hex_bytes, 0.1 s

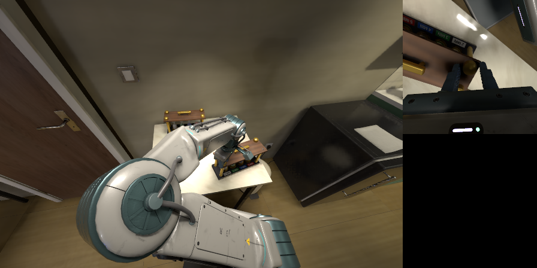R 102 539 315, 0 100 0, -63 0 -77, 35. Base. Head 13 48. Camera 693, 0 74 67, 100 0 0

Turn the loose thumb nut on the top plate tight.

8037FC7F4800800800AC8800800800800800
